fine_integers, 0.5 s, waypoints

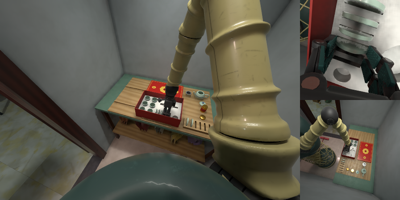R 551 -263 84, -15 9 -98, 83 -52 -18, 62. Base. Head -14 47. Camera 128 -20 732, 67 -17 -73, -25 -97 0
55112,-26277,8435,-26114,-14450,1322,6177,0,0,0,-2491,8129

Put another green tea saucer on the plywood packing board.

55036,-26230,16169,-26125,-14458,1315,5363,3,1,3,-2464,8128
